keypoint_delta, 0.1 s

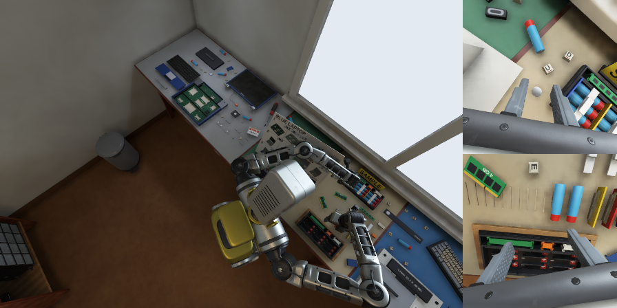R 504 1190 131, 0 100 0, 87 0 -49, 83. L 588 1210 418, 15 87 48, 95 0 -31, 35. Base. Camera 1268, -2 91 41, 100 2 0

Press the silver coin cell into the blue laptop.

R500500500 L500526500 B500500500
